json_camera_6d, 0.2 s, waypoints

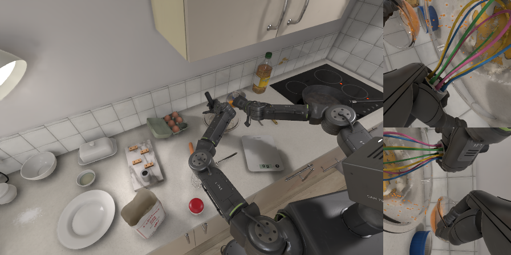R 261 -125 1043, 25 -7 97, -83 -52 18, 0, tips 15 31 105, 17 43 106, 4 40 103, -10 41 102, -22 46 92. L 92 -102 1057, -74 6 67, -56 51 -65, 9, tips 13 -2 105, 17 -25 71, 5 -23 65, -7 -20 62, -14 -28 82. Base. Camera 836, -4 -66 -75
{"right": {"position": [0.261, -0.125, 1.043], "rotation": [-0.493, 0.850, 0.184, -0.834, -0.522, 0.177], "gripper": 0.000, "thumb": [0.015, 0.031, 0.105], "index": [0.017, 0.043, 0.106], "middle": [0.004, 0.040, 0.103], "ring": [-0.010, 0.041, 0.102], "little": [-0.022, 0.046, 0.092]}, "left": {"position": [0.092, -0.102, 1.057], "rotation": [0.385, 0.857, 0.344, -0.555, 0.512, -0.655], "gripper": 0.009, "thumb": [0.013, -0.002, 0.105], "index": [0.017, -0.025, 0.071], "middle": [0.005, -0.023, 0.065], "ring": [-0.007, -0.020, 0.062], "little": [-0.014, -0.028, 0.082]}, "base": [0.000, 0.000, 0.000]}

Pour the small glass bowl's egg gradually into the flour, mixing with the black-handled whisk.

{"right": {"position": [0.262, -0.126, 1.044], "rotation": [-0.494, 0.850, 0.184, -0.834, -0.523, 0.176], "gripper": 0.000, "thumb": [0.016, 0.055, 0.095], "index": [0.016, 0.028, 0.100], "middle": [0.003, 0.038, 0.102], "ring": [-0.010, 0.040, 0.101], "little": [-0.024, 0.044, 0.091]}, "left": {"position": [0.096, -0.138, 1.082], "rotation": [0.398, 0.792, 0.462, -0.552, 0.610, -0.569], "gripper": 0.009, "thumb": [0.012, -0.003, 0.105], "index": [0.016, -0.025, 0.069], "middle": [0.006, -0.024, 0.064], "ring": [-0.007, -0.020, 0.060], "little": [-0.013, -0.027, 0.081]}, "base": [0.000, 0.000, 0.000]}
